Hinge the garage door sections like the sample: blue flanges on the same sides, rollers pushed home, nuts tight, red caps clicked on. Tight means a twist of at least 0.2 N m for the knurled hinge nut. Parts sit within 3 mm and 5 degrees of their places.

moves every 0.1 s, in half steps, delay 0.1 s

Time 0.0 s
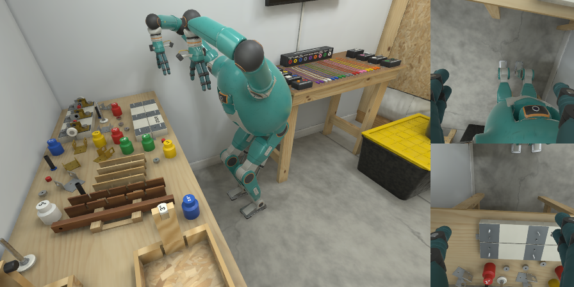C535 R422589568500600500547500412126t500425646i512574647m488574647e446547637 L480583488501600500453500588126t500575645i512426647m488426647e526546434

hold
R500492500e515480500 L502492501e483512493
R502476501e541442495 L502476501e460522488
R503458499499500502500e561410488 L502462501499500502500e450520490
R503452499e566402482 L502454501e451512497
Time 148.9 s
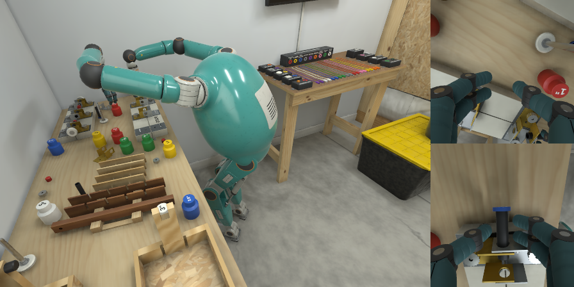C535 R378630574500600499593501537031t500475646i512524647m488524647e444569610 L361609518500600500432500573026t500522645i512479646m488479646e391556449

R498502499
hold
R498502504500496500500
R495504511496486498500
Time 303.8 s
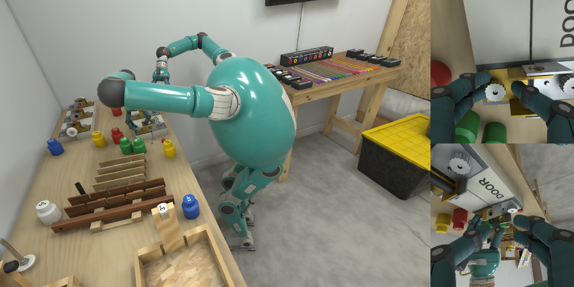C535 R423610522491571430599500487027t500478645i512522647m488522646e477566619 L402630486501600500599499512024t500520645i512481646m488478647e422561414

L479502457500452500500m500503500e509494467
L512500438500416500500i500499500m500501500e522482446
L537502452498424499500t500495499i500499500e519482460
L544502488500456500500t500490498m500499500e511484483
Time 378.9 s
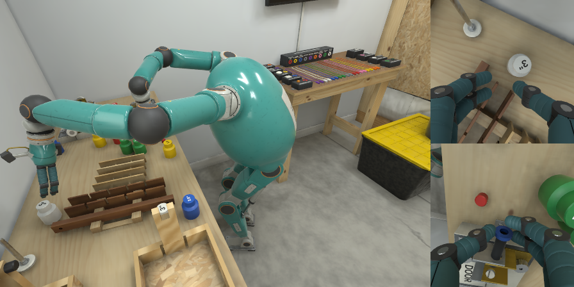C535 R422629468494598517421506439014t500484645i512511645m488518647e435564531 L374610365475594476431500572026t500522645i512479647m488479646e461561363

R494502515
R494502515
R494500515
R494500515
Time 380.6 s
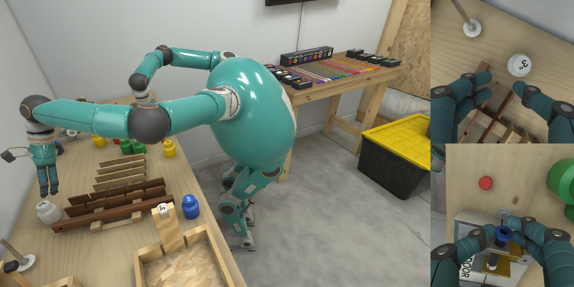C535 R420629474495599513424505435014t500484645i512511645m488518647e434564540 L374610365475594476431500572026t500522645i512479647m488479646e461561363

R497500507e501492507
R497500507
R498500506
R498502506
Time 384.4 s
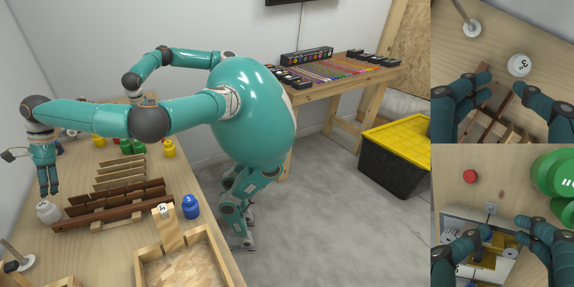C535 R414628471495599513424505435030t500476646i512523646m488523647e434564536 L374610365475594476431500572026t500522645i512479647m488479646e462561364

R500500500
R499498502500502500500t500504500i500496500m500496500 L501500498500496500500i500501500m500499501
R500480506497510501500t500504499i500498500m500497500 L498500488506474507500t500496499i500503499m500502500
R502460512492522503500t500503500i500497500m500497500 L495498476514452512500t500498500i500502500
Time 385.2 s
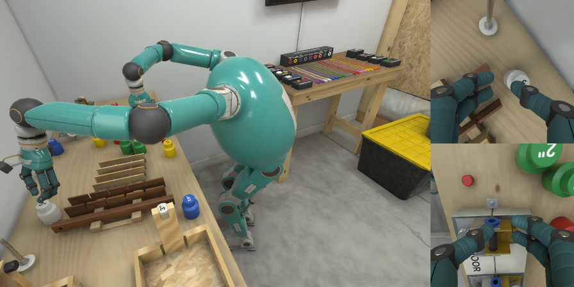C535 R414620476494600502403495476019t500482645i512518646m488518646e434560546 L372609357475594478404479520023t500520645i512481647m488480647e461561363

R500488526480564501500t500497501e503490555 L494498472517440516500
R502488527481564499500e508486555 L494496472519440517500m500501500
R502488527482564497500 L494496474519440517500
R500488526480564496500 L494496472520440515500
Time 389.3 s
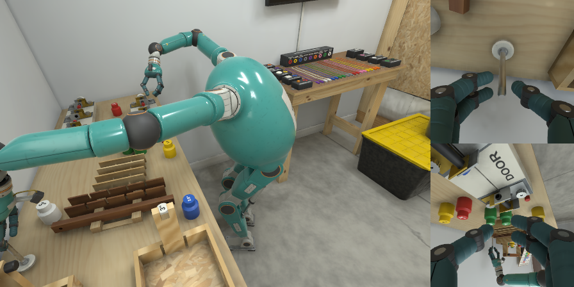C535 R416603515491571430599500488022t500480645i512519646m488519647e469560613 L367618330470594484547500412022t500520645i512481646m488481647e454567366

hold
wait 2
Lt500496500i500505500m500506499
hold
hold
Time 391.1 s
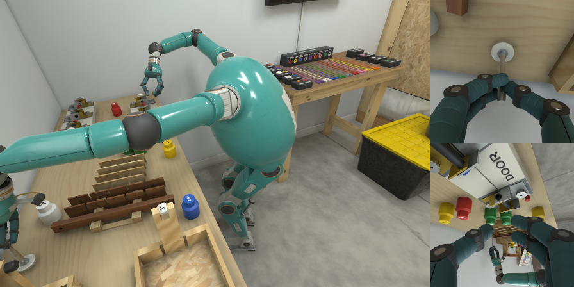C535 R416603515491571430599500488022t500480645i512519646m488519647e469560613 L367618330470594484547500412000t500509644i512501643m488490647e454567366

R508498454496500500500 L500450500497512497500
R514496424491500501500 L503426508495530491500
R517496405488500502500 L508424518493548484500m500516493
R518496397488500502500 L513436531492560482500
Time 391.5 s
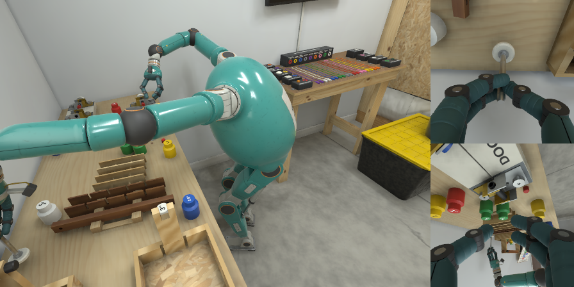C535 R418602501491567426599500488022t500480645i512519646m488519647e463558607 L368605332473595487526494404000t500509644i512501643m488490647e450564370

R520498394488500502500 L519452549492564482500
R517498395488500504500 L525466560492568484500e523476490
R517500401488500502500 L527482565493566484500
R512510414491502501500 L530490569497566486500
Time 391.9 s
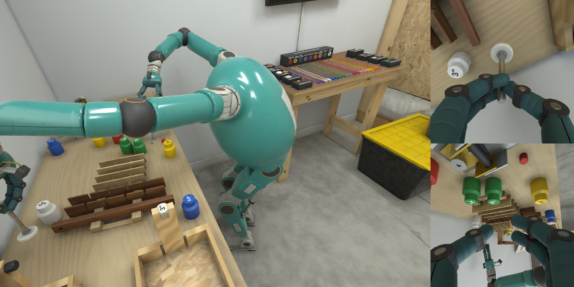C535 R422602476490560420599500488022t500480645i512519646m488519647e452554594 L373597346481598494471488405000t500509644i512501643m488490647e454559369

R502522432493502501500e469478438 L529494570497566486500
R497522455e480484455 L529494570499568487500
R497510481e491492479 L527494572501568487500
Re500496496 L528494570502566490500
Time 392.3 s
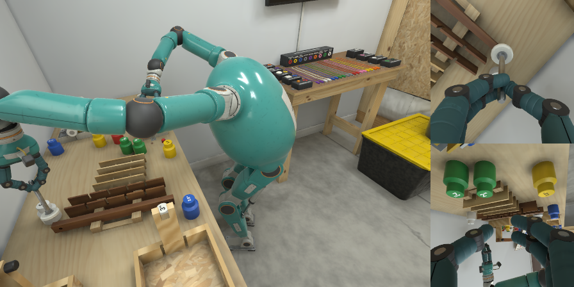C535 R422605467489558419599500487022t500480645i512519646m488519647e447550584 L380596361489599501427492432000t500509644i512501643m488490647e458558366

R501502503 L529496570502566490500
L529494570504568491500
L528494570505568493500
L528494570507568494500
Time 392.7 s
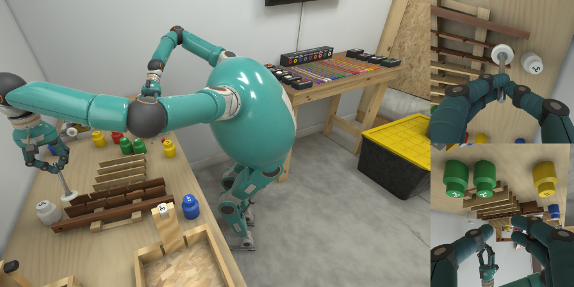C535 R422605468489558419599500487022t500480645i512519646m488519647e447550584 L386595375495600506405497470000t500509644i512501643m488490647e460558365

L528496568507566494500
L529496570509568495500
L529494570510566496500
L529494570512566498500e498492504
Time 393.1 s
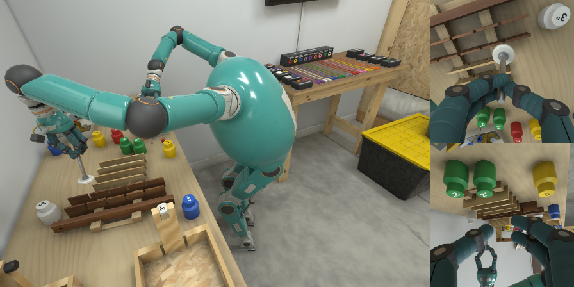C535 R422605468489558419599500487022t500480645i512519646m488519647e447550584 L392594390503599512402501519000t500509644i512501643m488490647e460558365

L528494570513568499500
L528494570515568500500
L528496570514566502500
L529496570516566502500
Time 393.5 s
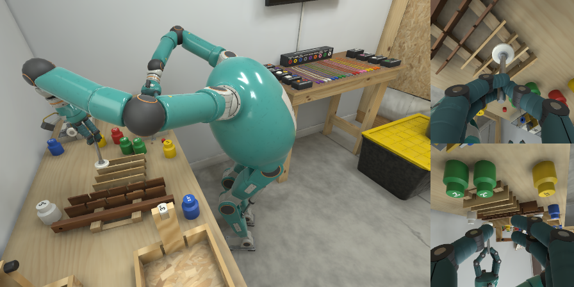C535 R422605468489558419599500487022t500480645i512519646m488519647e447550584 L400593407512597519428495569000t500509644i512501643m488490647e459557366

L529494572518566503500
L528494570517564505500
L528494570519564506500
L529494570521564507500t500488495m500517492
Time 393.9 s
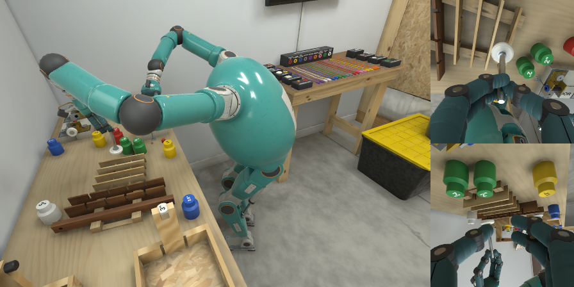C535 R422605468489558419599500487022t500480645i512519646m488519647e447550584 L406592422519595525469482593000t500509644i512501643m488490647e456558368

L529496570523564507500e484494513
L529496570523564507500
L528494570525564508500
L528498570526562511500
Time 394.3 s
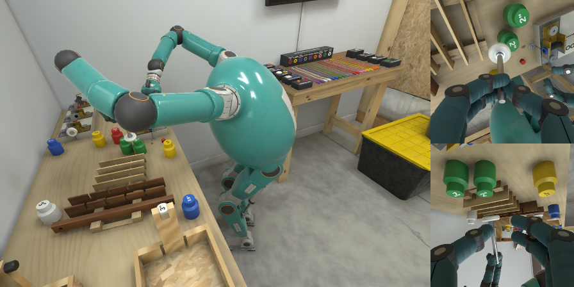C535 R422605468489558419599500487022t500480645i512519646m488519647e447550584 L413591438527591530516465592000t500509645i512501643m488490647e451557371

L529500570528560511500
L526512563528560511500
L519530549528558511500
L513534531522542509500
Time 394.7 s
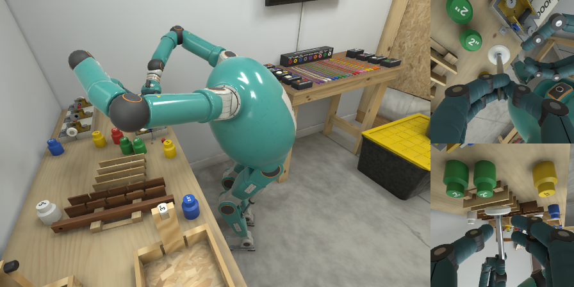C535 R422605468489558419599500487022t500480645i512519646m488519647e447550584 L418595450534587535555452568000t500509645i512501643m488490647e446560374

L505516513511518505500e500500500
L501502503504504502500e504492500
Le503498499
hold
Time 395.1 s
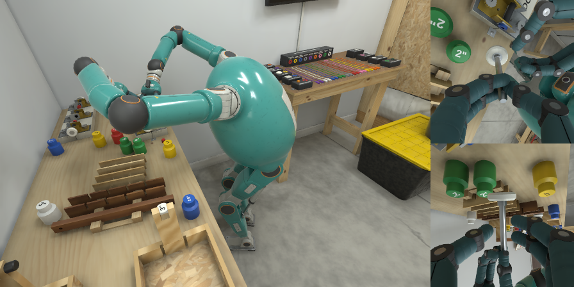C535 R422605468489558419599500487022t500480645i512519646m488519647e447550584 L419596451534587536559450564000t500510645i512501643m488491646e446560374

R497506497491500501500
R497520490476500501500
R498528484473500502500
R497522475484500502500
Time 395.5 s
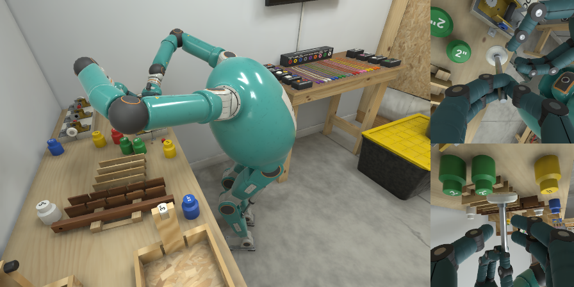C535 R422608466489547412599499487022t500480645i512519646m488519647e445555585 L419596451534587536558450564000t500510645i512501643m488491646e446560374

R498516469
R497514471
R495510481
R497504492
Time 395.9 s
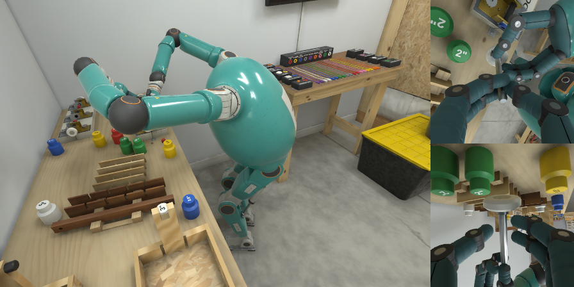C535 R421611460489545411599499487022t500480645i512519646m488519647e443552577 L419596451534587536558450564000t500510645i512501643m488491646e446560374

hold
hold
hold
R501502498t500504500i500496500m500495500
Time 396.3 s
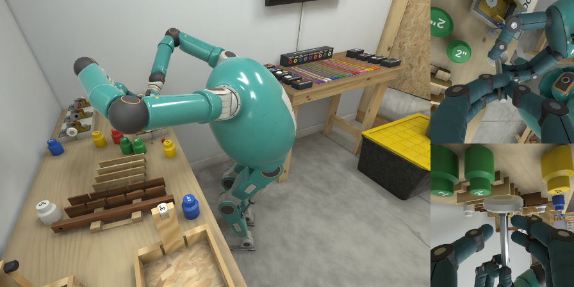C535 R421611460489545411599499487022t500480645i512519646m488519647e443551577 L419596451534587536558450564000t500510645i512501643m488491646e446560374

R501502498502500501500
Rt500505500i500496500m500495500
Rt500505500i500496500m500495500
Rt500504500i500496500m500495500
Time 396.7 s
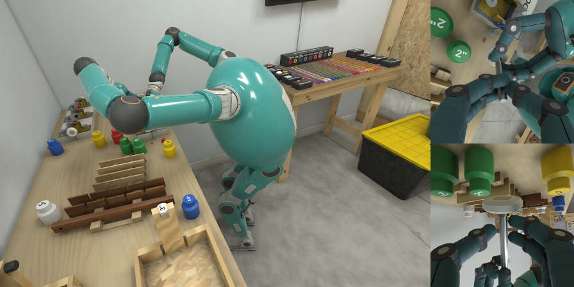C535 R421612459489545412599500487012t500485645i512515646m488514647e443550575 L419596451534587536558450564000t500510645i512501643m488491646e446560374

Rt500504500i500496500m500495500
Rt500502500i500495500m500499500
Rt500499500i500495500
Rt500504498i500498499m500496498
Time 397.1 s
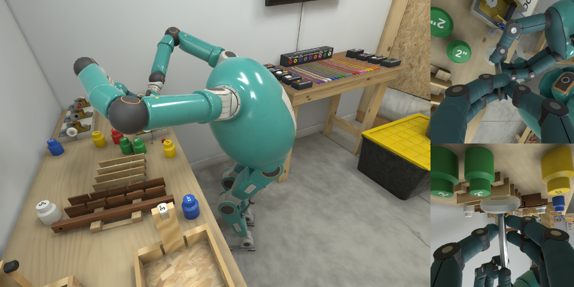C535 R421612459489545412599500487008t500486646i512511647m488512647e443550575 L419596451534587536558450564000t500510645i512501643m488491646e446560374

Rt500511495i500494497m500491496
Rt500517492i500491495m500487495
Rt500518492i500488495m500486495
Lt500490496i500503499m500513495
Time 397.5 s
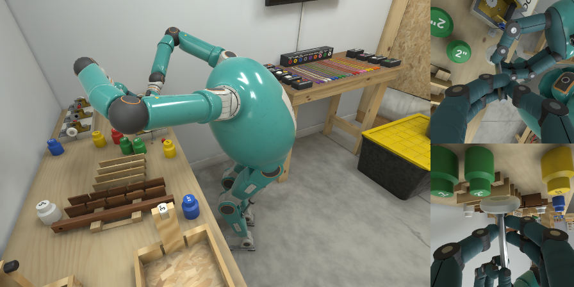C535 R421612459489545412599500487005t500488645i512511646m488511647e443550575 L419596451534587536558450564000t500510645i512501643m488491646e446560374

Rt500516493m500486494 Lt500497499i500501500m500504499
Ri500488495 Lt500501500i500499500m500499500
Lt500502500i500498500m500498500
Lt500503500i500496500m500497500
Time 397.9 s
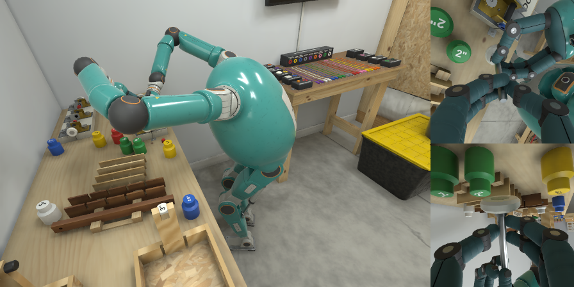C535 R421612460489545412599500487005t500489645i512511646m488511647e443550576 L419596451534587536558450564001t500512645i512500643m488488647e446560374

Lt500504499i500495500m500496499
Lt500513500i500483502m500488499
Lt500510500i500482503m500490500
Li500484503
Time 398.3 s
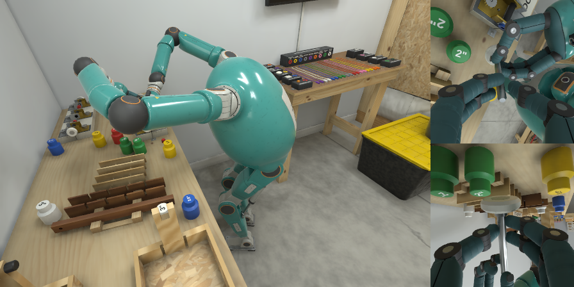C535 R421612459489545412599500487005t500489645i512511646m488511647e443550575 L419596451534587536558450564020t500521645i512487645m488480646e446560374

Li500491502
Li500495501m500499500
hold
L500498500
L500492496
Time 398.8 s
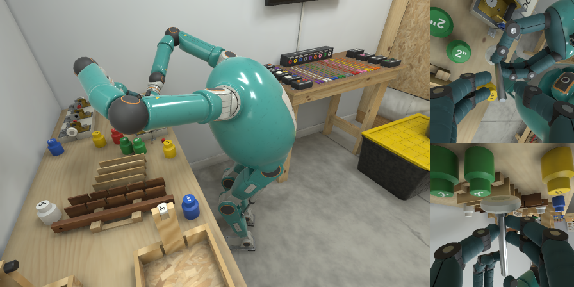C535 R421612459489545412599500487005t500489645i512511646m488511647e443550575 L419596451534587536558450564028t500523645i512478646m488477647e446560374

R500498500 L499482491
L500472485
R500498500501498503500 L498464484
R500502500511486522500 L487466495
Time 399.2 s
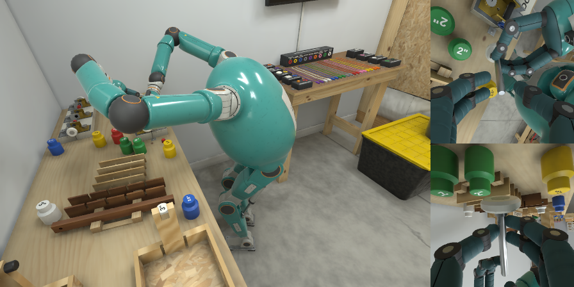C535 R421611459489546412599501488005t500489645i512511646m488511647e443550576 L418591448534587536558450564029t500523645i512478646m488477647e447559374

R501504498520474541500 L473478513
R503506499525468549500 L455508542
R503504497524466551500 L441538569
R503504497525464549500 L436554582
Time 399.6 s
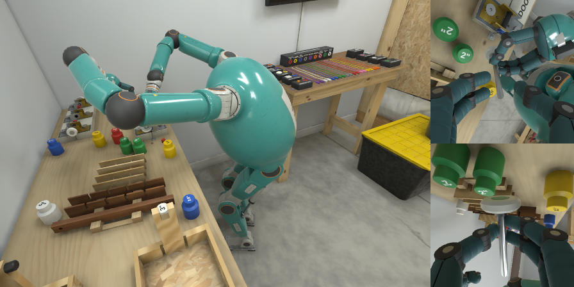C535 R422613459490555417595529508005t500489645i512511646m488511647e442554576 L411590454534587536558450564029t500523645i512478646m488477647e439560382

R503504497526464547500 L437556584e439516574
R503506497525462545500 L438554583e447516576
R503504497525458545500 L438554583
R503506499523456544500 L442552578
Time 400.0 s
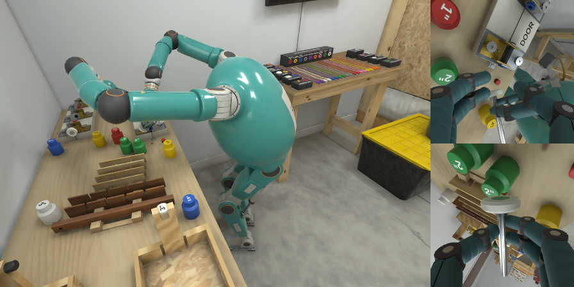C535 R422614459492568427569557545005t500489645i512511646m488511647e440554572 L396603475535587536558450564029t500523645i512478646m488477647e426564399

R503504497524456542500e497490477 L448544569
R503506497524454540500 L468528541
R504504495523452540500 L490510513
R504504495523452538500
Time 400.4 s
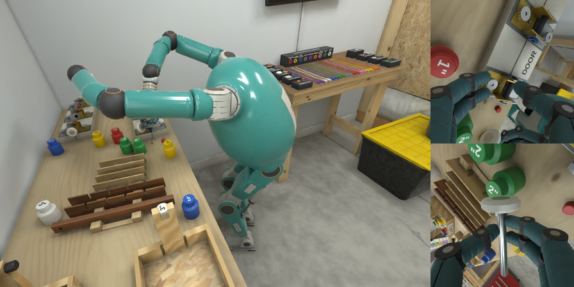C535 R423615459493576436534562570005t500489645i512511646m488511647e439554567 L389610484535587536558450564029t500523645i512478646m488477647e421568410

R503504497524450536500
R503504497523448533500
R503508497522448531500
R503506497523446529500e498492469
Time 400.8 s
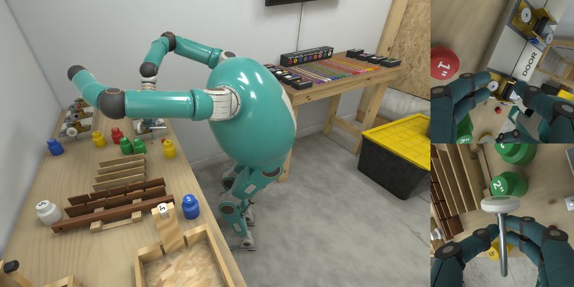C535 R423617458494585447489552585005t500489645i512511646m488511647e437554561 L389610484534587536558450564029t500523645i512478646m488477647e421568410

R503506497523444529500
R503506497522444526500
R503506497521444524500
R502504496521442522500
